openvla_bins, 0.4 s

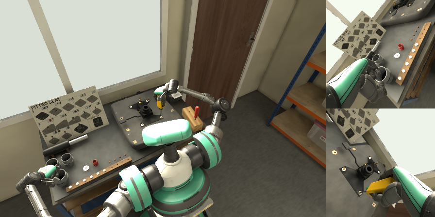R -17 -47 1321, 7 61 79, -75 -49 45, 35, tips 19 21 124, 21 72 126, 4 70 126, -13 68 122, -28 86 110. L -553 370 1041, -3 71 71, 3 71 -71, 10, tips 17 -29 106, 18 -65 107, 6 -43 74, -10 -40 66, -21 -39 59. Base. Camera 1914, 2 -71 -71

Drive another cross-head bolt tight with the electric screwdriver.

103 127 111 126 144 143 54 127 128 127 128 128 128 128 128 128 128 128 128 128 128 128 128 128 128 128 128 128 27 128 128 128 128 128 128 128 128 128 128 128 128 128 128 128 128 128 128
